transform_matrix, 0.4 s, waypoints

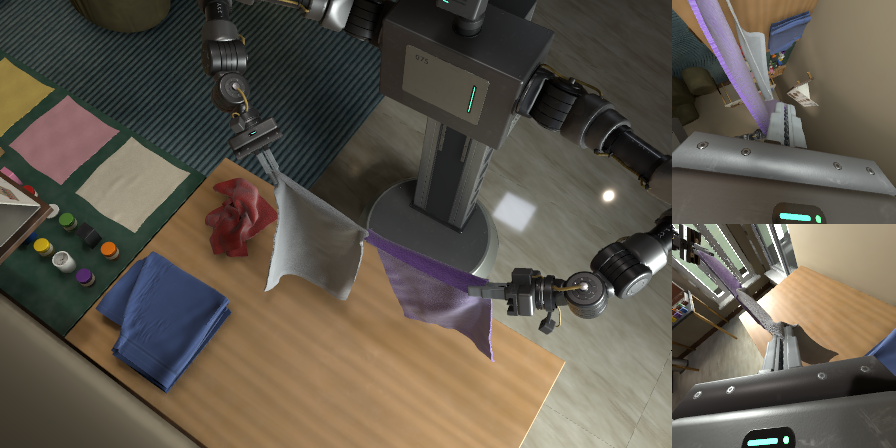R 562 -183 1269, 37 78 -50, 86 -49 -15, 3. L 563 306 1267, 32 -87 -38, 81 4 59, 3. Base. Camera 1091 356 2482, -37 -27 -89, -54 84 -3
right matrix: 0.366 0.856 0.365 0.562 0.374 -0.495 0.784 -0.183 0.852 -0.150 -0.502 1.269; gripper: 0.003
left matrix: 0.502 0.805 0.316 0.563 0.490 0.036 -0.871 0.306 -0.713 0.592 -0.376 1.267; gripper: 0.003
base: 0.000 0.000 0.000

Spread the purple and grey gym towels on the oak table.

right matrix: 0.365 0.856 0.366 0.562 0.375 -0.494 0.784 -0.183 0.852 -0.149 -0.501 1.269; gripper: 0.000
left matrix: 0.504 0.804 0.315 0.563 0.493 0.032 -0.870 0.305 -0.710 0.593 -0.380 1.268; gripper: 0.001
